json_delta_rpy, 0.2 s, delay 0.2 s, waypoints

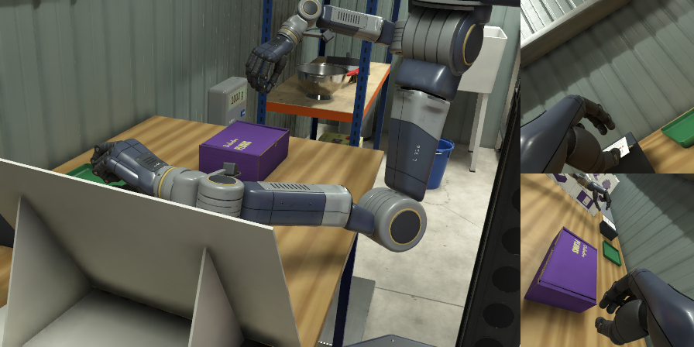R 521 -182 937, 18 13 -97, 30 94 18, 12, tips 15 32 124, 21 60 125, 4 59 125, -12 60 122, -27 63 109. L 563 434 904, 80 -16 -58, -59 5 -81, 27, tips 15 -26 124, 23 -68 126, 6 -68 125, -9 -40 66, -21 -39 60. Base. Camera 34 1143 1280, 32 -87 -38, -93 -36 6

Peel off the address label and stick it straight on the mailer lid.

{"right": {"position": {"x": 4.7, "y": -5.8, "z": -1.6}, "rotation": {"roll": 1.0, "pitch": 0.5, "yaw": 2.5}, "grip": 0.06, "thumb": {"thumb_x": -0.5, "thumb_y": 3.6, "thumb_z": 0.0}, "index": {"index_x": 0.0, "index_y": -4.9, "index_z": 0.0}, "middle": {"middle_x": 0.0, "middle_y": -4.9, "middle_z": 0.0}, "ring": {"ring_x": 0.0, "ring_y": -4.9, "ring_z": 0.0}, "little": {"little_x": 0.0, "little_y": -5.0, "little_z": 0.0}}, "left": {"position": {"x": -5.1, "y": 15.6, "z": -8.3}, "rotation": {"roll": -2.2, "pitch": -2.2, "yaw": 9.0}, "thumb": {"thumb_x": 0.1, "thumb_y": 0.5, "thumb_z": 0.2}, "index": {"index_x": 0.5, "index_y": -0.7, "index_z": -0.9}, "middle": {"middle_x": 0.0, "middle_y": -0.4, "middle_z": -0.9}, "ring": {"ring_x": -0.1, "ring_y": -0.5, "ring_z": -0.6}, "little": {"little_x": -0.5, "little_y": 0.0, "little_z": -0.4}}, "base": {"forward": -0.4, "left": 0.0, "turn_left": 0.0}}
